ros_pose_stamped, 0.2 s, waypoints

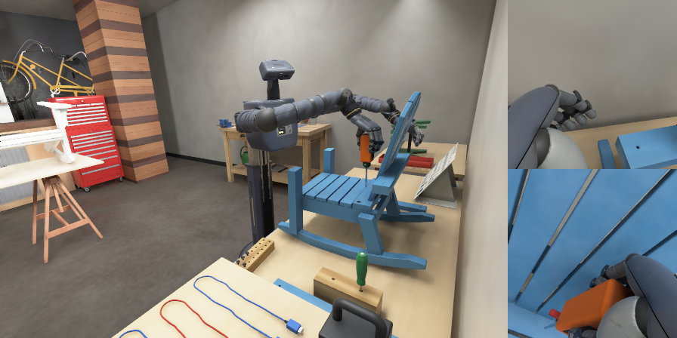R 626 -67 418, -2 1 -100, 100 9 -2, 37, tips 20 20 125, 20 71 125, 3 72 125, -13 65 122, -28 67 109. L 646 268 385, 18 -62 -76, -96 -27 0, 69, tips 15 -5 125, 21 -89 126, 4 -89 125, -13 -89 122, -27 -88 110. Base. Camera 1070 -1007 664, -74 60 -30, 65 76 -7
right_pose: {position: {x: 0.6263, y: -0.0668, z: 0.4181}, orientation: {x: -0.673, y: -0.740, z: 0.001, w: 0.011}}
right_gripper: {position: 0.0367}
right_thumb: {thumb_x: 0.0200, thumb_y: 0.0196, thumb_z: 0.1247}
right_index: {index_x: 0.0202, index_y: 0.0708, index_z: 0.1254}
right_middle: {middle_x: 0.0030, middle_y: 0.0718, middle_z: 0.1255}
right_ring: {ring_x: -0.0128, ring_y: 0.0655, ring_z: 0.1216}
right_little: {little_x: -0.0275, little_y: 0.0669, little_z: 0.1092}
left_pose: {position: {x: 0.6458, y: 0.2677, z: 0.3855}, orientation: {x: 0.750, y: -0.566, z: 0.275, w: 0.207}}
left_gripper: {position: 0.0694}
left_thumb: {thumb_x: 0.0152, thumb_y: -0.0045, thumb_z: 0.1245}
left_index: {index_x: 0.0212, index_y: -0.0887, index_z: 0.1256}
left_middle: {middle_x: 0.0044, middle_y: -0.0892, middle_z: 0.1251}
left_ring: {ring_x: -0.0127, ring_y: -0.0892, ring_z: 0.1217}
left_little: {little_x: -0.0267, little_y: -0.0877, little_z: 0.1096}
base: {forward: 0.0000, left: 0.0000, turn_left: 0.000}

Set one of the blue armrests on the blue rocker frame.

right_pose: {position: {x: 0.6412, y: -0.1316, z: 0.4222}, orientation: {x: -0.775, y: -0.632, z: 0.000, w: 0.010}}
right_gripper: {position: 0.0221}
right_thumb: {thumb_x: 0.0165, thumb_y: 0.0486, thumb_z: 0.1163}
right_index: {index_x: 0.0194, index_y: 0.0562, index_z: 0.1216}
right_middle: {middle_x: 0.0037, middle_y: 0.0600, middle_z: 0.1213}
right_ring: {ring_x: -0.0126, ring_y: 0.0626, ring_z: 0.1206}
right_little: {little_x: -0.0274, little_y: 0.0668, little_z: 0.1092}
left_pose: {position: {x: 0.6455, y: 0.2677, z: 0.3856}, orientation: {x: 0.750, y: -0.566, z: 0.275, w: 0.206}}
left_gripper: {position: 0.0704}
left_thumb: {thumb_x: 0.0152, thumb_y: -0.0038, thumb_z: 0.1248}
left_index: {index_x: 0.0213, index_y: -0.0885, index_z: 0.1256}
left_middle: {middle_x: 0.0043, middle_y: -0.0895, middle_z: 0.1259}
left_ring: {ring_x: -0.0127, ring_y: -0.0894, ring_z: 0.1217}
left_little: {little_x: -0.0277, little_y: -0.0909, little_z: 0.1085}
